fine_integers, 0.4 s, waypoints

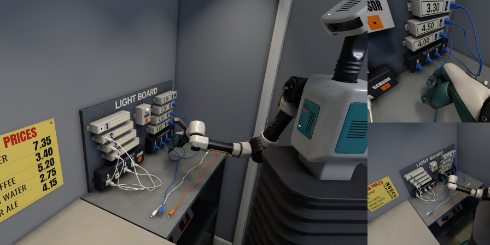R 485 -437 100, 56 1 -83, -3 -100 -3, 12, tips 15 27 125, 15 66 126, 7 43 74, -10 40 66, -21 39 60. Base. Camera 515 673 701, -8 -92 -38, -100 6 6
48531,-43725,10034,-29844,547,-9064,1248,1480,2737,12471,1538,6630,12573,653,4340,7384,-955,4014,6619,-2130,3922,5958,0,0,0

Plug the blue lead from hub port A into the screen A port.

50682,-38555,9809,-28633,-3385,-8719,1358,1483,2675,12475,1526,6678,12579,649,4338,7392,-956,4015,6632,-2109,3943,6008,-121,30,21
